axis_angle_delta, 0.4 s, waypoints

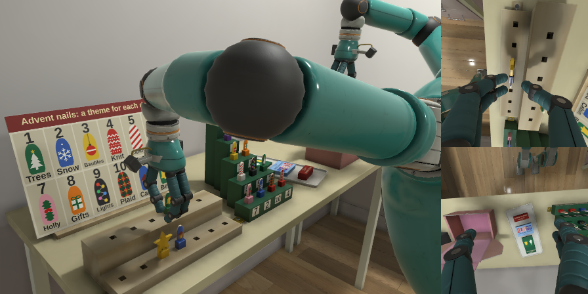R 393 -197 296, 0 0 -100, 0 100 0, 126, tips 0 -75 146, 12 74 147, -12 74 147. L 417 443 120, -2 -1 -100, 100 4 -2, 22, tips 0 20 145, 12 -19 147, -12 -19 146. Base. Camera -59 794 449, 66 -68 -32, -71 -70 4

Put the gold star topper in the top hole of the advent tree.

right position: 0.0 0.0 0.0
left position: -0.8 1.7 -1.7; rotation: 0.42 -0.26 -0.87 2.5; gripper: 2.2; thumb: 0.0 -0.1 0.0; index: 0.0 0.0 0.0; middle: 0.0 0.1 0.0
base: 0.0 0.0 0.0
